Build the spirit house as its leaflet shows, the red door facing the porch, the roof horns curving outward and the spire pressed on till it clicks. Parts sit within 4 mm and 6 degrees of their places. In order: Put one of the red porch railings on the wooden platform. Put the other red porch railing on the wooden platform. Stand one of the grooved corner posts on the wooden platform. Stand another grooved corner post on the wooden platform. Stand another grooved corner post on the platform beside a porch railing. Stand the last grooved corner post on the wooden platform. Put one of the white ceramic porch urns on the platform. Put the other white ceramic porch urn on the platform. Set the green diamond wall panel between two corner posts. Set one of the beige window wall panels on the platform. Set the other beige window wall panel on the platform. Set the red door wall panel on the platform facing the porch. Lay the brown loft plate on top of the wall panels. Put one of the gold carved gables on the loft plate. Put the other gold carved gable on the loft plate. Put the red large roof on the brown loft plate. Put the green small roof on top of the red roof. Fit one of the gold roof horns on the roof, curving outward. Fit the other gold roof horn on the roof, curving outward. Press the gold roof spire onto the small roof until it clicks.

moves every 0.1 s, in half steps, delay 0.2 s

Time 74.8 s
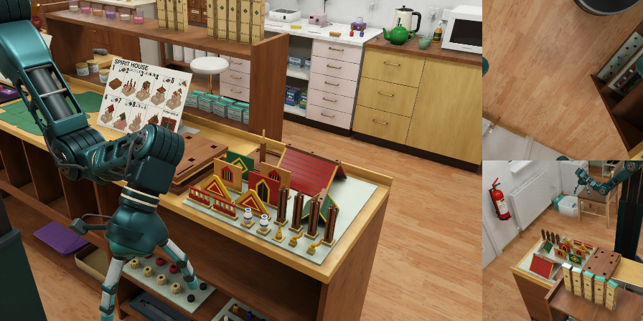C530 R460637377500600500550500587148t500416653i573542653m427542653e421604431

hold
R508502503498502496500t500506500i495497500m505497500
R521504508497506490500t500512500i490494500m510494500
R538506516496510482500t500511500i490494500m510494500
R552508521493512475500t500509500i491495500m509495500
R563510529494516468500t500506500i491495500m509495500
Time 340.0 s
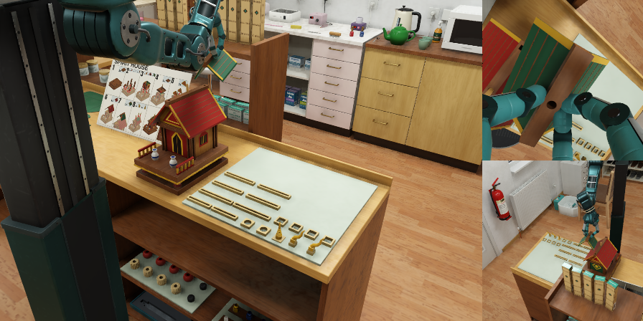C530 R475591579517597515588492452010t500474652i506503652m494503651e464571510

R437544477482516523500
R466574487489510512500
R485576494
R497562497500500503500
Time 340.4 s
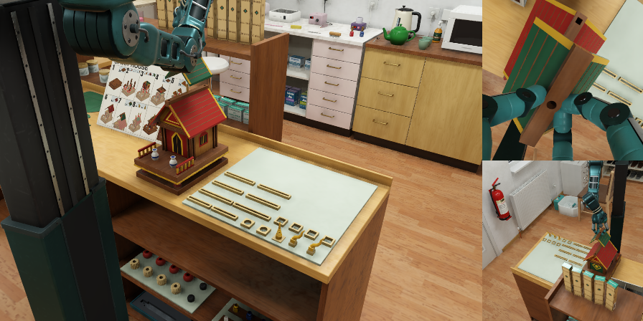C530 R460600574501600501582499442010t500474652i506503652m494503651e460577509

R502544499501500502500
R502528499
R499512498
hold
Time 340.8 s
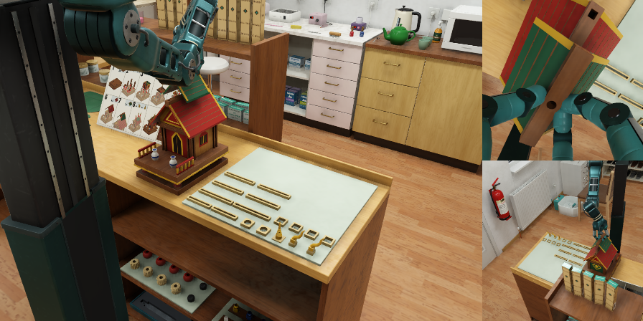C530 R460610574500600501581500442010t500474652i506503652m494503651e459582507

hold
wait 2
R501500502499500496500
R501502504498500491500
R500502503
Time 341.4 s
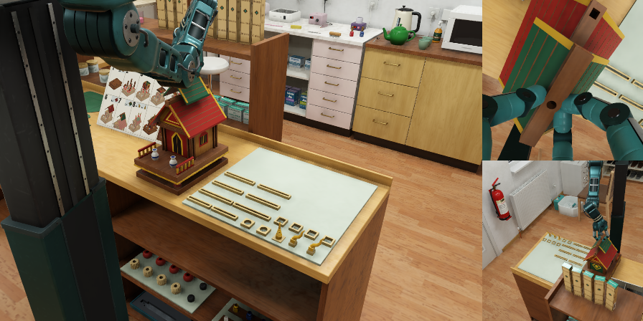C530 R459610574501600501581500442010t500474652i506503652m494503651e459583506

R498502501
R499502498
hold
R502504499
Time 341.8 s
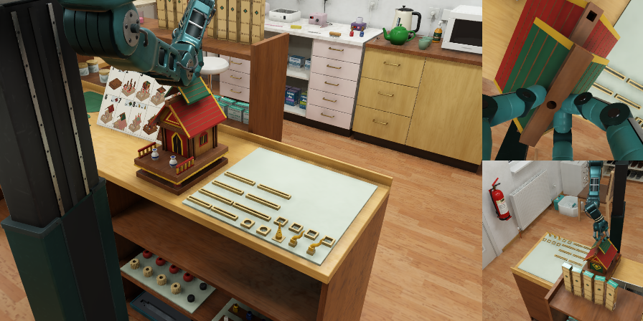C530 R460611575504600500581497442010t500474652i506503652m494503651e458582507

R500506500
R500508500
R500508500
R500508500
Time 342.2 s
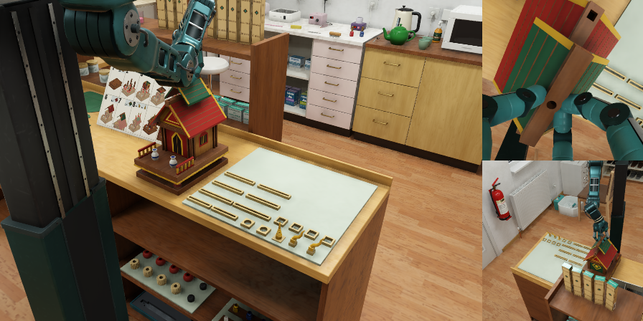C530 R460612574504600500581497442010t500474652i506503652m494503651e458583507

R500508500
R500508500
R500508500
R500506500
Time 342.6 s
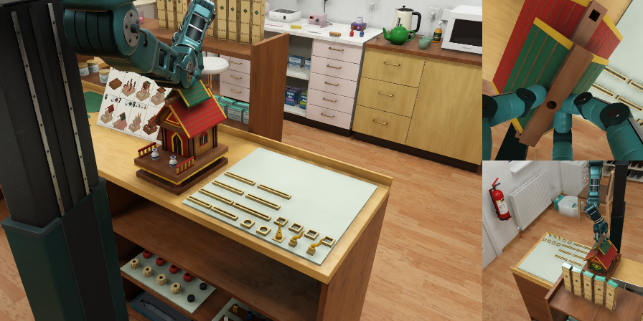C530 R460614574504600500581497442010t500474652i506503652m494503651e458584506

hold
hold
hold
R502502499500502500500
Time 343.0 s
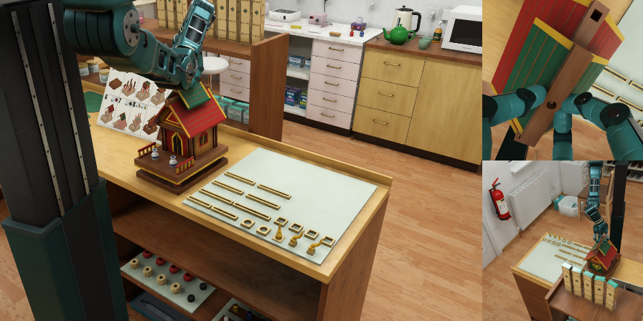C530 R460615574504600500581497442010t500474652i506503652m494503651e458584506

R502506499
R500510497
R499512498
R500510500
R500510500
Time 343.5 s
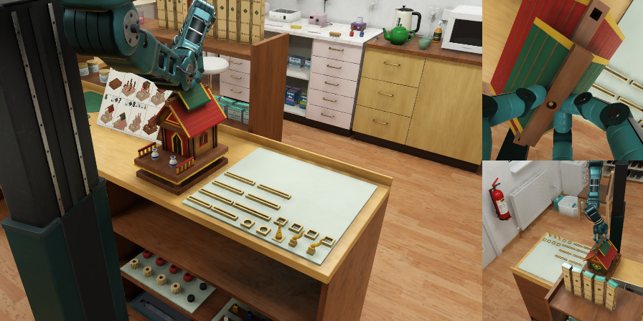C530 R460617574504600500581497441010t500473652i506503652m494503651e458585505

R500510500
R499510498
R499504498502500499500
hold
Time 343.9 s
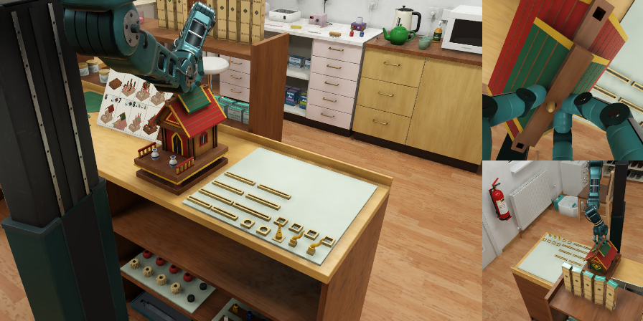C530 R460619574504600500581497441010t500474652i506503652m494503651e457586505

hold
Rt500512496i486492491m513493492
R502500499t500504499i494497497m505497497
Rt500499500i501500500m499500500
Rt500499500
Rt500499500i501501500m499501500
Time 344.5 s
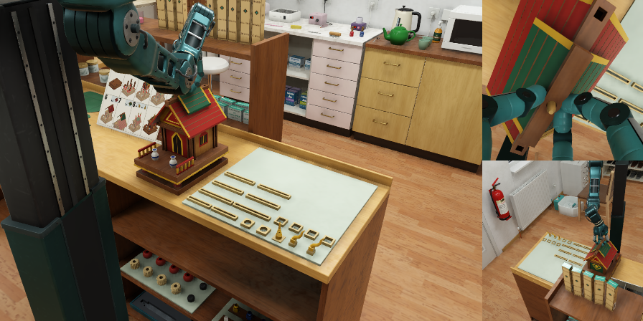C530 R460619574505600500581497441013t500472653i507504653m493504652e457587504

Rt500498499i502501499m498501499
Rt500495500i505503500m495503500
Rt500489500i514508500m485509501
Rt500489500i519511500m482511501
Rt500494500
Rt500501500i509505500m492505500
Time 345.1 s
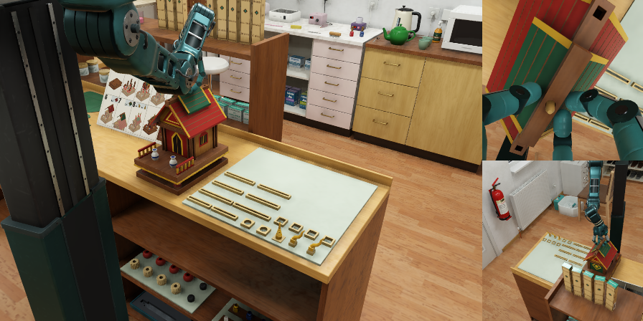C530 R460620574505600500581496441033t500463653i516509652m484509652e457587504

Rt500504500
Rt500504500
R500500500t500504500
Rt500504500
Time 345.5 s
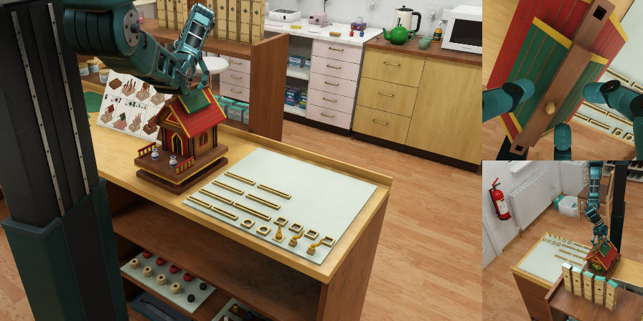C530 R460620574505600500581496441051t500462652i528516652m473516652e457587504

Rt500504500
hold
R500490500
R500476500
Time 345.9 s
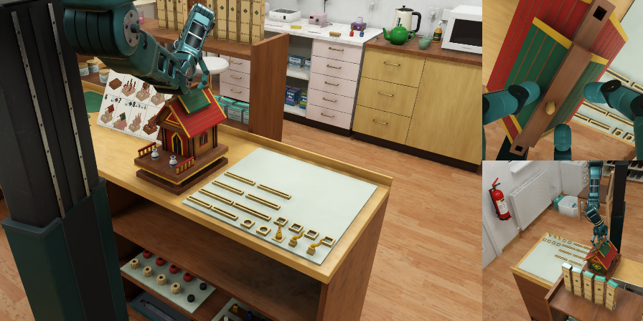C530 R460620574505600500581496441048t500467652i528516652m472516652e457587504

R510456499500500497500
R524446501502496493500
R555470501507490484500
R588508499509484474500
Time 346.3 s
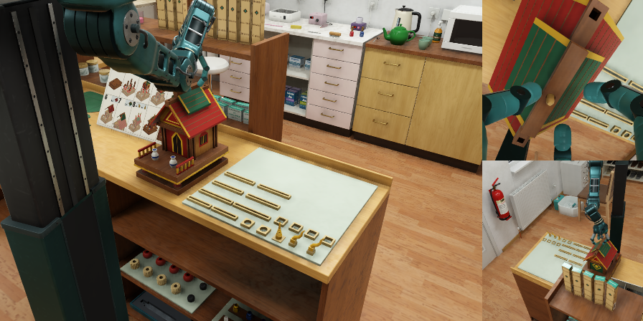C530 R461613574506600501581495441047t500468652i528516652m472516652e458583506

R605528495508482469500
R606530492508480469500
R605530488507478468500
R605528485504476468500
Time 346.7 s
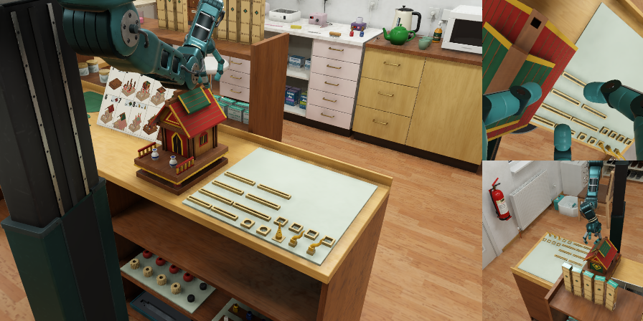C530 R480614574524597509585483451047t500468652i528516652m472516652e464585503

R603526479500474466500
R602526475500472466500
R602526469497470466500
R601526465493468467500
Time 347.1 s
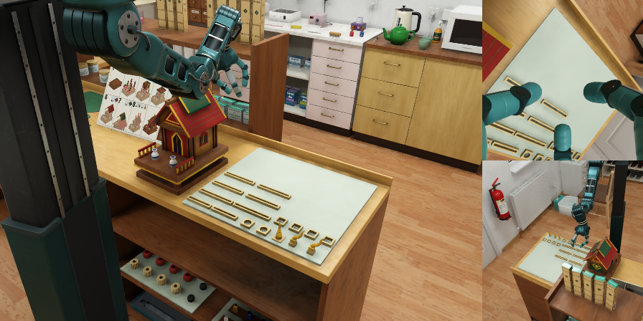C530 R504620570544588517587463467047t500468652i528516652m472516652e470590498

R599528459490464466500
R596530453487462469500
R591530447483460470500
R588532439480458470500
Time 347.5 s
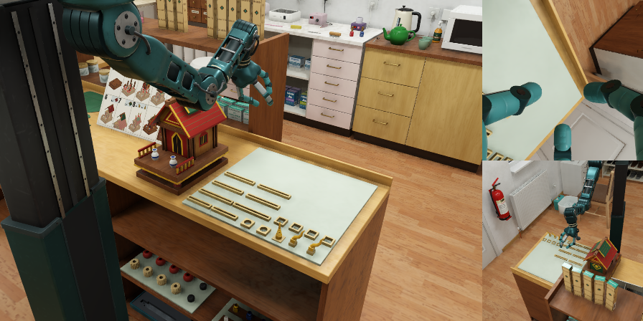C530 R526626562559577526580441491047t500468652i528516652m472516652e475594491

R578538432475454474500
R570542425472452476500
R561546420469452482500
R553548414466452487500
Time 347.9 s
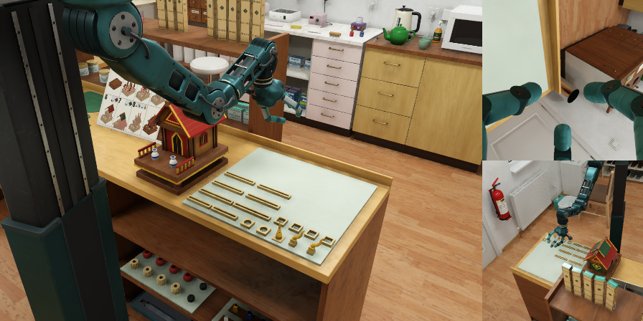C530 R544633549563569535564428526047t500468652i528516652m472516652e480600482

R540550411465454493500
R529552407465456496500
R520552405466456500500
R513550403464458504500
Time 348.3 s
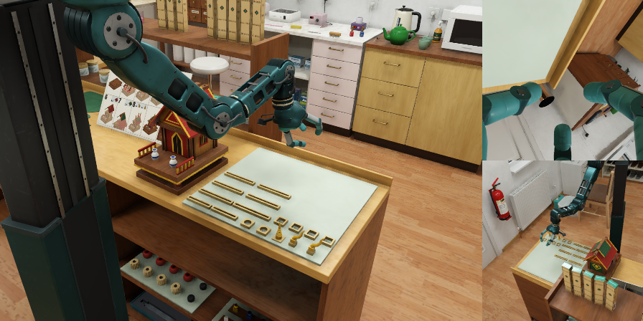C530 R554644530556573539543435562047t500468652i528516652m472516652e483605473

R504548402465460508500
R497546400465462511500
R490544401466464515500
R486542402467466517500
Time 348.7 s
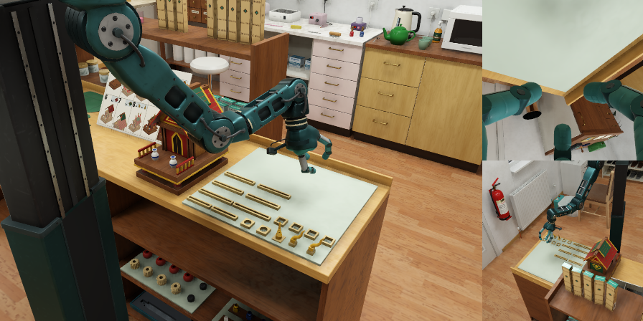C530 R556655508541585534521455587047t500468652i528516652m472516652e484609465

R480538402470468520500
R475534401471470522500
R473528405472472523500
R472522414474476522500
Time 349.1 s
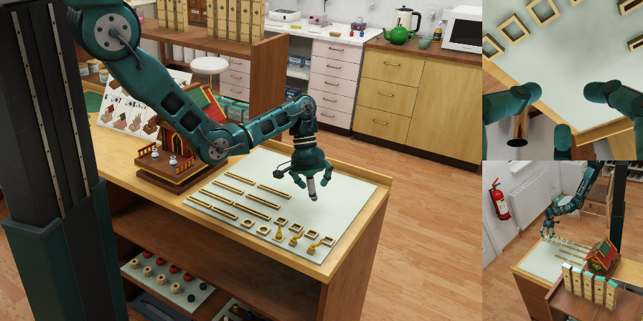C530 R552664486521596521502478598047t500468652i528516652m472516652e483612458

R475518427480480520500
R478512443483484517500
R484508459488488513500
R488506471492492509500
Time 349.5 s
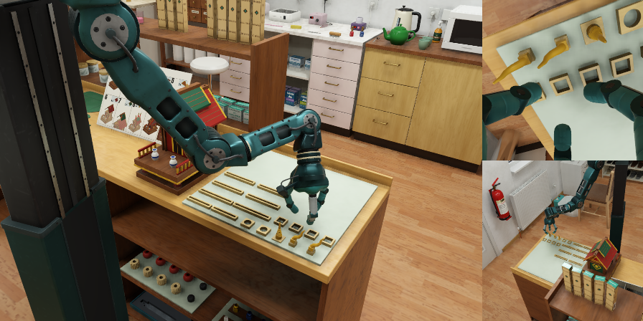C530 R546669468503600507487494599047t500468652i528516652m472516652e482614453

R493502485
R498500494
hold
hold
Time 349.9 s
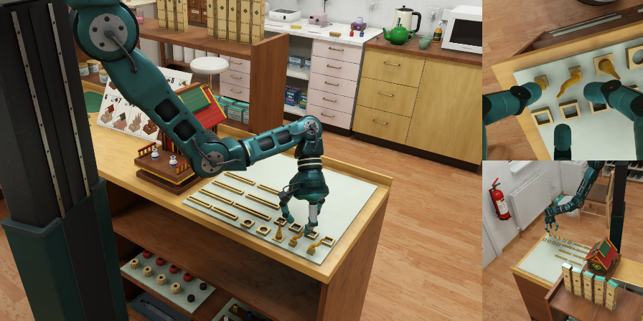C530 R543670463497600502482497598047t500468652i528516652m472516652e481614452

Rt500502500i498499500m502499500
Rt500508500i494496500m507496500
Rt500501500i499499500m502499500
Rt500506498i493496497m508496497
Rt500504500i497498500m503498500
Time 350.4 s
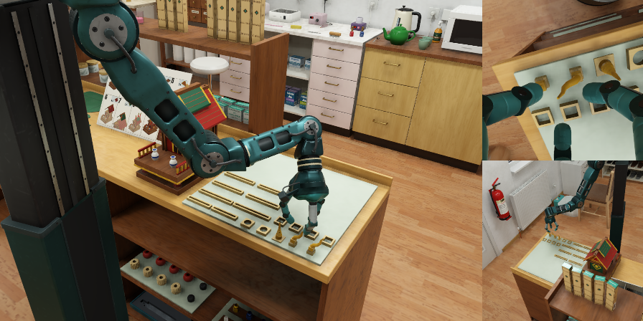C530 R543670463497600502482498598039t500473652i525514652m476514653e481614452

Rm503498501
Rt500503501i499499501m502499501
Rt500501500
Rt500507497i491495496m509495496
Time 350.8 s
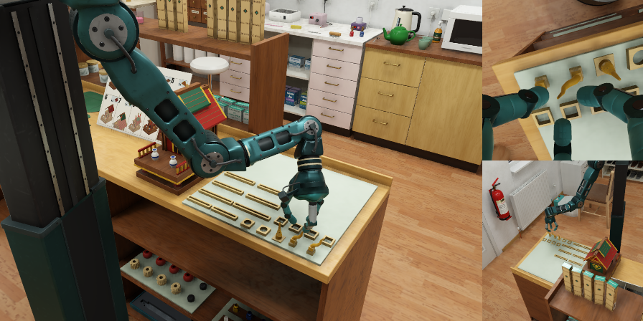C530 R543670463497600502482498598031t500477652i521512652m480512653e481614452

Rt500501500i500500501m501500500
Rt500504499i496497499m505497498
Rt500497502i502501502m496502502
hold
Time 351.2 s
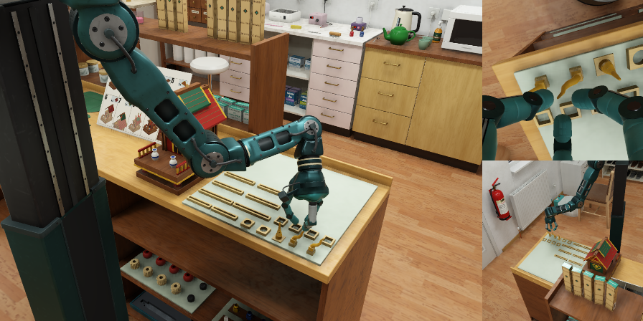C530 R543670463497600502482498598022t500480651i518510652m484509651e481614452

Ri502501501
Rt500499500
R500502500
R500512503
R501526504
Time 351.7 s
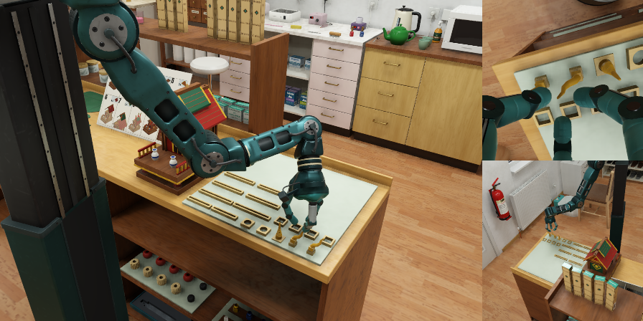C530 R543670463497600502482498598027t500478653i518511652m481511652e481614452

R503536503
R501540502501500502500
R500532500
R500520500500500500500
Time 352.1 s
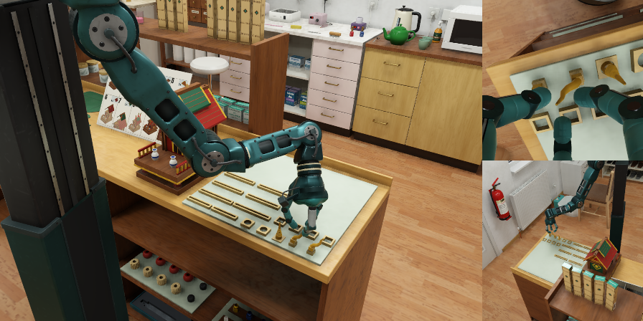C530 R543676464497600502482498598027t500478652i519511652m481511652e482614453

R500510500
hold
hold
Rt500502500i498499500m502499500
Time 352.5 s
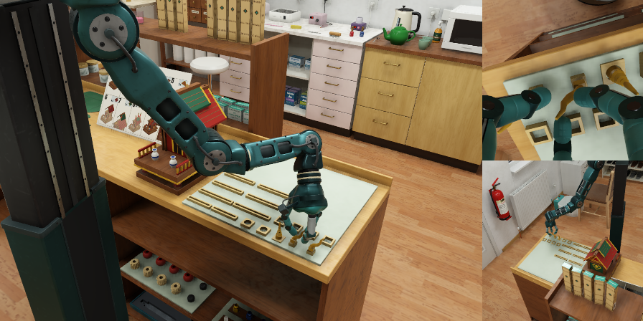C530 R543680464497600502482497598027t500478652i519511652m481511652e483613453

Rt500505500i496498500m504498500
Rm504497500
Rt500505500i496498500m505497500
Rt500505500i496498500m505497500
Rt500505500i496498500m505497500
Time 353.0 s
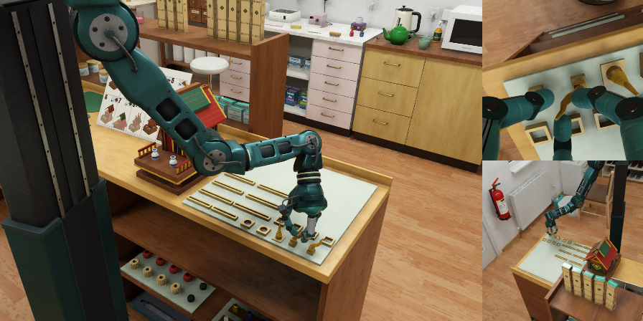C530 R543680464497600502482497598019t500483652i515509652m485509653e483613453

Rt500505500i496497500m505497500
Rt500505500i495497500m505497500
Rt500505500i495497500m505497500
Rt500502499i497498498m503498498
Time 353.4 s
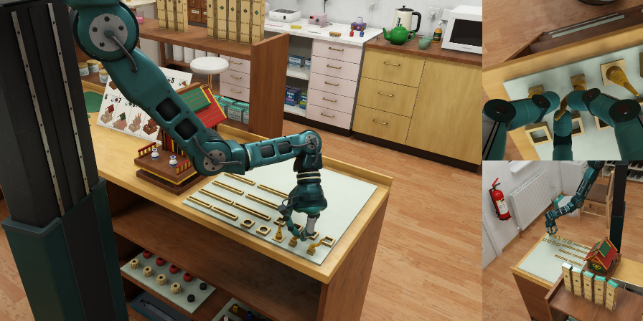C530 R543680464497600502482497598007t500489653i511506653m490506653e483613453

Rt500505497i492495495m508495495
hold
R500500500t500505497i493496496
R500490500i494497497
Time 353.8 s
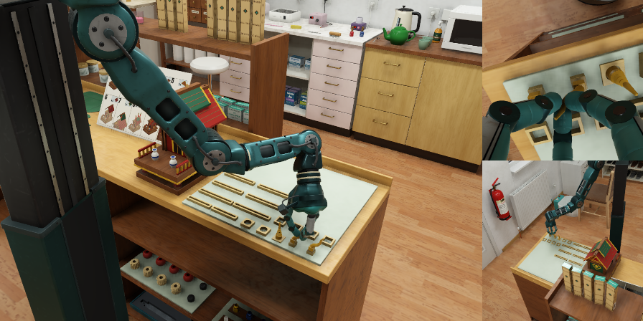C530 R543680464496600502482497598003t500490653i509505652m492505653e483613453

R502478499t500506497m508495495
R511456501500496500500i493496496
R522438505499492498500t500507496i492495495m510494494
R537420510499486498500t500508495i491494494m510494493
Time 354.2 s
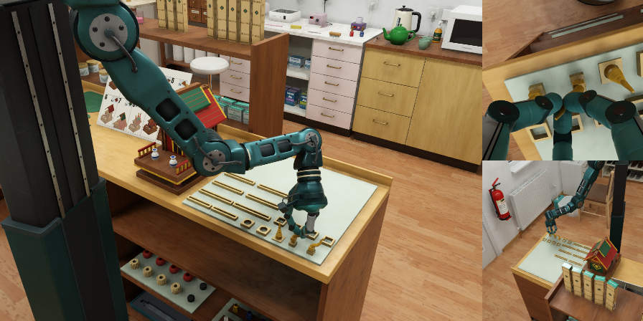C530 R544677464496600502482497598002t500491652i509505652m492504653e483613453

R548410514499482498500
R555406516500480500500
R555406516500480500500
R554406515499480498500
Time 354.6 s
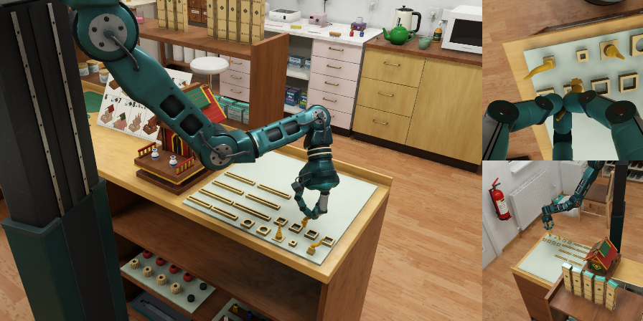C530 R552659466497600501471498596002t500491651i509505652m493504652e490607456

R554404515499480498500
R553406516499480498500
R554406515500482497500
R554406515500482497500i491494495m510493494
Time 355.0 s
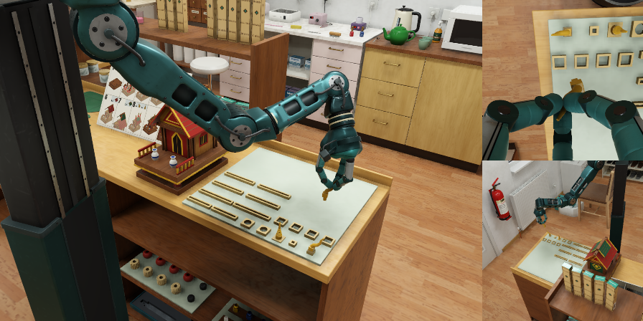C530 R564638469498600500457499590002t500491651i509505651m493504652e501596460

R555406516500480497500
R550410516499480498500
R546416514499482498500
R539432512500486497500
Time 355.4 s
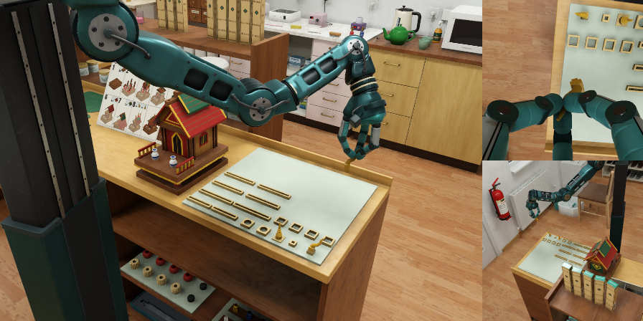C530 R576618473499600500444500583002t500491651i509505652m492504652e511580464

R531448508500490497500
R517470504m510493493
R506488500500498500500m510493493
Rm510493493
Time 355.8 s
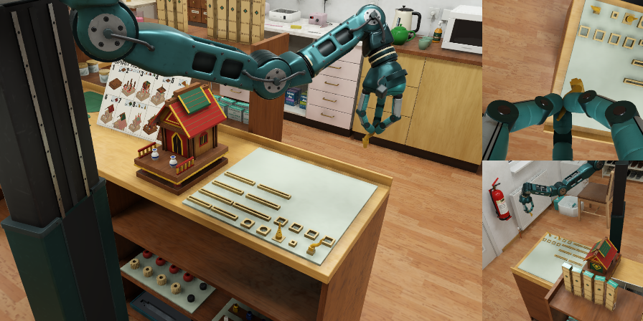C530 R584604475500600499437501577002t500491651i509505652m493504652e515569465

Ri491494495m510493494
Ri491494495m510493494
Ri491494495m510493494 B500500504
Rm510492493 B500500512
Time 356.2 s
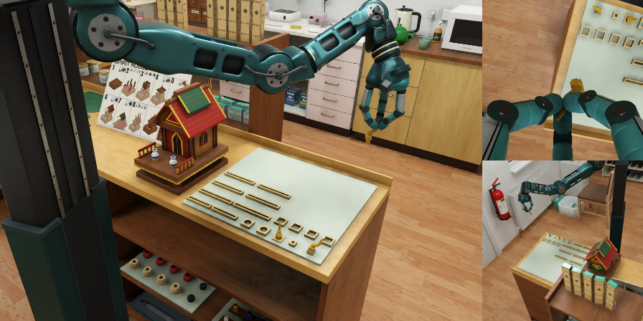C530 R584604475500600499436501577002t500491651i509505652m493504652e515569465

Ri491494494m510492493 B500500522
R500500503i491494494m510492493 B500500532
R498500504i491494494m510492493 B500500541
Ri491494495m510492494 B500500549
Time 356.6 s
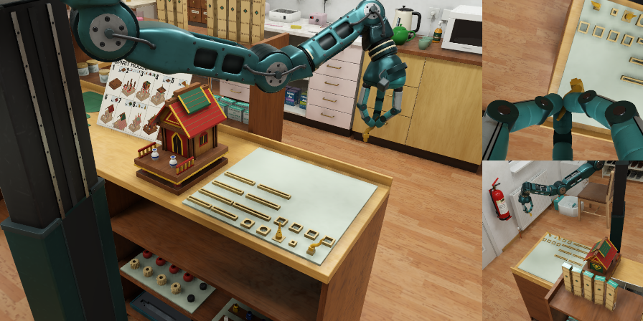C530 R582604482500600499433501574002t500491651i509505652m493504652e514569470

R499500503i491494495m510492494 B500500556
R499500503i491494495m510492494 B500500562
Ri491494494m510492493 B500500569
Ri491494495m510492493 B500500573
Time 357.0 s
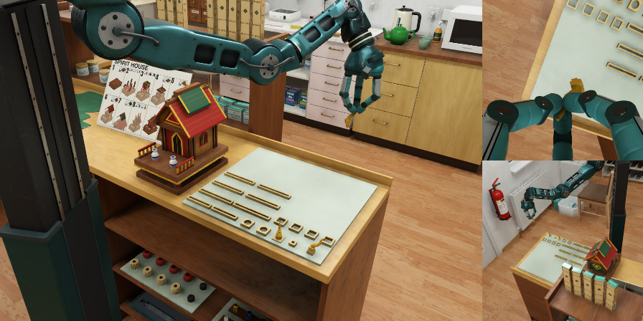C530 R574604506500600499422501563002t500491651i509505652m493504652e507569485

Ri491494495m510492493 B500500577
R498498501i491494495m510492493 B500500580
R498498501500498500500i491493494m510492493 B500500582
Ri491493494m510492493 B500500582
